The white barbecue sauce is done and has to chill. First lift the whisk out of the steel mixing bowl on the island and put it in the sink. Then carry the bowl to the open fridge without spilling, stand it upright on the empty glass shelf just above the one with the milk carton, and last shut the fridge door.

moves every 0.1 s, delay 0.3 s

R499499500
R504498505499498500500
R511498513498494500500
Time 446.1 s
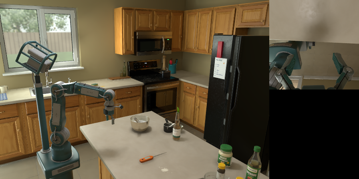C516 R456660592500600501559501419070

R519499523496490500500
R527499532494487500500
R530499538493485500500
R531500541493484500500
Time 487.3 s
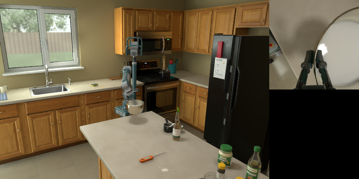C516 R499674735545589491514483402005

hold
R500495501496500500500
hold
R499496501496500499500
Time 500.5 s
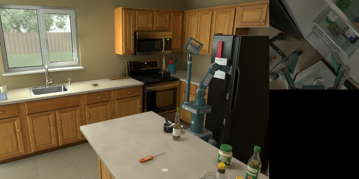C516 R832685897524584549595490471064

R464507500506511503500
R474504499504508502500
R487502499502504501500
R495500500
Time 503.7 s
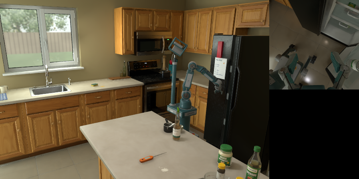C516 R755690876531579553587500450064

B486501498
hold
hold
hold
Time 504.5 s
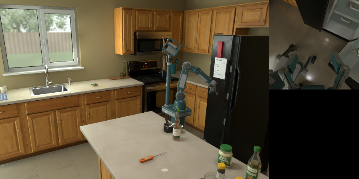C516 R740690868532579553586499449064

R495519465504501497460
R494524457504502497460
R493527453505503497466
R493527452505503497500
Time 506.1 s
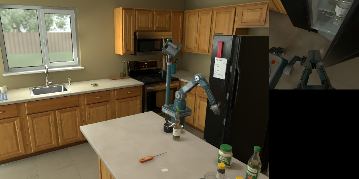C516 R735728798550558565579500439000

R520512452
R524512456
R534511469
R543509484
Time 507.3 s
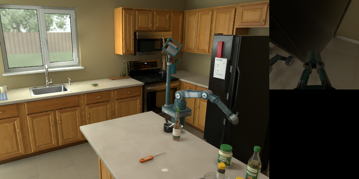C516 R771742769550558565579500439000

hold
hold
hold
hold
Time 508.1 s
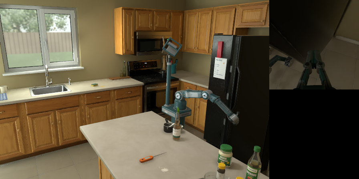C516 R772742770550558565579500439000

R489499542500501499500
R487499549
R487499557500500500500
R489498556500501500500
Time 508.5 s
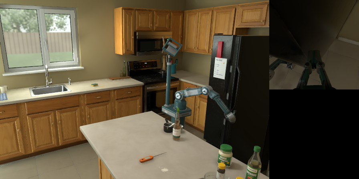C516 R768743785552557564578499437000

R493498554
R495499554500501500500
R499499554500502500500
R501499555
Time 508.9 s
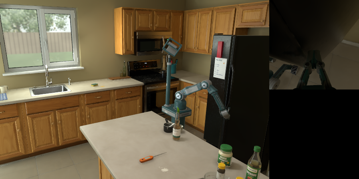C516 R764743807552557563577499436000

R504498554500501500500
R506498554501501500500
R510498554501501499500
R513498553501501499500
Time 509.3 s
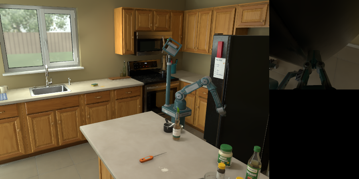C516 R764743833554558561575499434000

R515498552502501498500
R517499552503502498500
R520499551503502498500
R523499550503501497500
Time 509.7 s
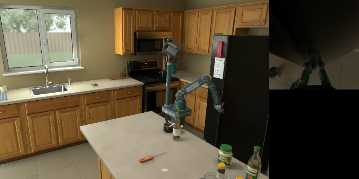C516 R770743856556556561574499433000

R526498547503501497500
R528498546503502497500
R530498545503502497500
R532498543503502497500
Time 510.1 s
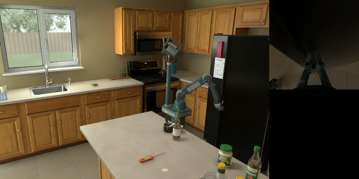C516 R778744875559552562573500431000

R533497539502502497500
R532497535502501497500
R529498529502501497500
R526498524502502497500
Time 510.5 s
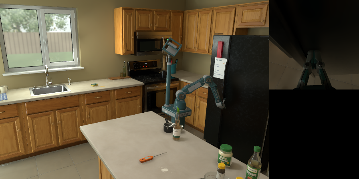C516 R792744895562547562571500429000

R523498519502502498500
R520498516502501498500
R517498513
R514498510501501499500
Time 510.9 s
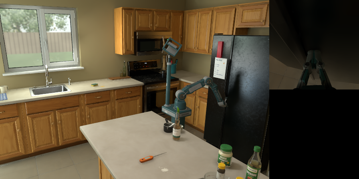C516 R804744908565543562569499428000

R508497506
R502498502
hold
hold
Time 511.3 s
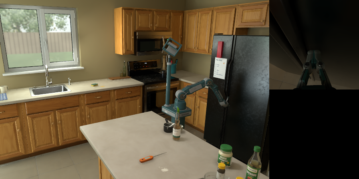C516 R812744914566541563569500427000

hold
hold
R499499498
hold
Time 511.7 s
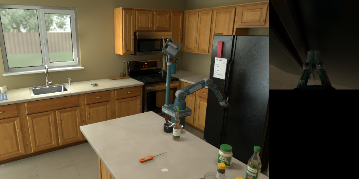C516 R812744914566541562569500427000

hold
hold
hold
R490494493500500500540
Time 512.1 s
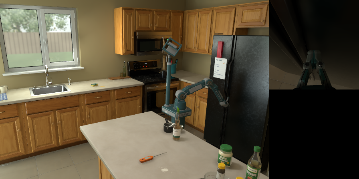C516 R812744913567541562569500427000

R481490486500500500540
R472485480500500499540
R466483476500500500540
R464482473500500500540
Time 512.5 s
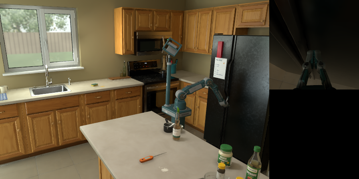C516 R809743911567541562568500427005

R465483474
R471486479
R479489485
R489494492
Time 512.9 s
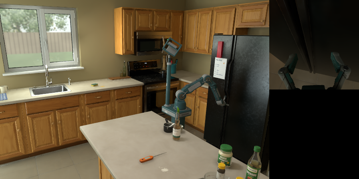C516 R795736900567541562568499427069

R496496497
hold
hold
R499499500
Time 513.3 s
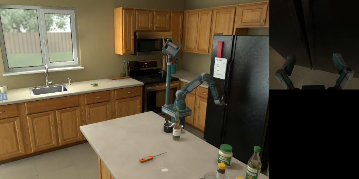C516 R788733895567541562568499427070

hold
hold
hold
hold
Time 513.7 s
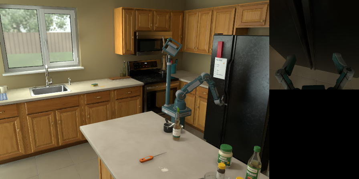C516 R788733895567541562568499427070

hold
hold
hold
hold
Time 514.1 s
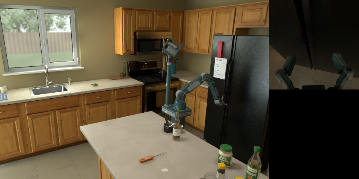C516 R787733895567541562568499427070

hold
hold
hold
hold
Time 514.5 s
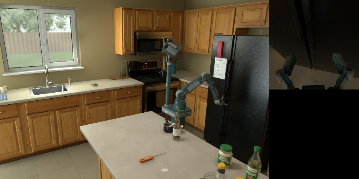C516 R787733895567541562568499427070

hold
hold
hold
hold
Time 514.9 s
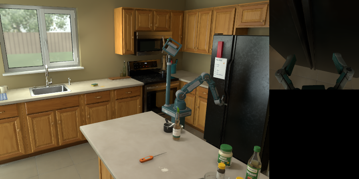C516 R788733895567541562568499427070

done
